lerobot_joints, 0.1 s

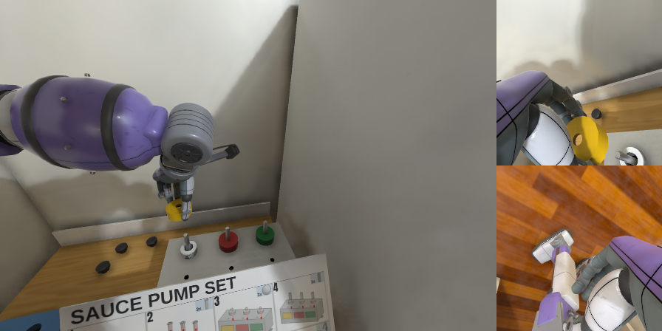R joints -15 22 -25 52 -31 24 -129, -29 -214 472, 75 43 -51, -60 12 -79, 30, tips 15 25 124, 21 69 125, 4 69 126, -12 70 122. L joints 149 48 -111 122 81 -107 117, 451 239 1067, -11 9 -99, -61 -80 0, 49, tips 14 -13 125, 24 -77 125, 6 -77 125, -10 -43 56. Torso joints 420. Base. Camera 180 18 1332, 88 17 -45, 20 -98 0
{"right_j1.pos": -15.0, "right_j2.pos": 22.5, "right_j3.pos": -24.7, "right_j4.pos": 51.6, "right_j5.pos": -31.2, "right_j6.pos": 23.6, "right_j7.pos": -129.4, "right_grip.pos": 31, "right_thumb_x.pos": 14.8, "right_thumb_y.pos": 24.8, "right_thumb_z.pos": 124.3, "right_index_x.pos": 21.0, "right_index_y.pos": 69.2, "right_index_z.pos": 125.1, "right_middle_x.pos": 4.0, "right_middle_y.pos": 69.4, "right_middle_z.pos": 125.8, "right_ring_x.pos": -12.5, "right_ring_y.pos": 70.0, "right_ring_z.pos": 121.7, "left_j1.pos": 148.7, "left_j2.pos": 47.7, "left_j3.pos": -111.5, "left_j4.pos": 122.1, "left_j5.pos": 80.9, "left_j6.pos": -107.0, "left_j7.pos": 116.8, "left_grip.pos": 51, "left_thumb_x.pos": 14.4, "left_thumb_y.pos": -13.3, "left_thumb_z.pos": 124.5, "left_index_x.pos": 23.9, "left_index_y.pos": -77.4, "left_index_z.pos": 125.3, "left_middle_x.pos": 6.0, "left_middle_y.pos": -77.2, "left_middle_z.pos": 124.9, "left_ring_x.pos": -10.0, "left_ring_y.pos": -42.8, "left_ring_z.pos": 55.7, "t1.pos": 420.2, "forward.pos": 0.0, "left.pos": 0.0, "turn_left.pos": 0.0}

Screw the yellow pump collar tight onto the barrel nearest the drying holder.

{"right_j1.pos": -15.0, "right_j2.pos": 22.5, "right_j3.pos": -24.7, "right_j4.pos": 51.7, "right_j5.pos": -31.2, "right_j6.pos": 23.6, "right_j7.pos": -129.4, "right_grip.pos": 31, "right_thumb_x.pos": 14.6, "right_thumb_y.pos": 24.5, "right_thumb_z.pos": 124.3, "right_index_x.pos": 21.0, "right_index_y.pos": 69.1, "right_index_z.pos": 124.8, "right_middle_x.pos": 4.0, "right_middle_y.pos": 69.4, "right_middle_z.pos": 125.8, "right_ring_x.pos": -12.5, "right_ring_y.pos": 70.3, "right_ring_z.pos": 121.8, "left_j1.pos": 147.8, "left_j2.pos": 47.8, "left_j3.pos": -111.8, "left_j4.pos": 122.4, "left_j5.pos": 80.1, "left_j6.pos": -106.5, "left_j7.pos": 117.3, "left_grip.pos": 35, "left_thumb_x.pos": 15.2, "left_thumb_y.pos": -31.5, "left_thumb_z.pos": 122.3, "left_index_x.pos": 22.7, "left_index_y.pos": -67.8, "left_index_z.pos": 124.2, "left_middle_x.pos": 6.0, "left_middle_y.pos": -68.5, "left_middle_z.pos": 123.0, "left_ring_x.pos": -9.9, "left_ring_y.pos": -42.8, "left_ring_z.pos": 55.6, "t1.pos": 420.2, "forward.pos": 0.0, "left.pos": 0.0, "turn_left.pos": 0.0}
